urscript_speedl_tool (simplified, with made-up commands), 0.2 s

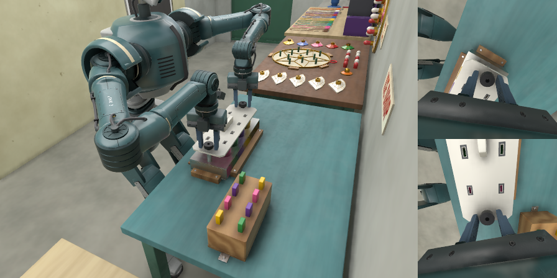R -27 512 716, 0 100 1, 96 0 -29, 39. L 105 513 981, 1 100 1, 99 -1 -16, 39. Base. Camera 627, -3 57 82, 100 5 0

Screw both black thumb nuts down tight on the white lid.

right: speedl(in_tool([0.002, 0.002, -0.001, 0.00, -0.02, -1.27]), a=5)
right: rq_move(164)
left: speedl(in_tool([-0.002, 0.001, 0.000, -0.01, 0.00, -1.31]), a=5)
left: rq_move(164)
set_base([0.000, 0.000, 0.00])
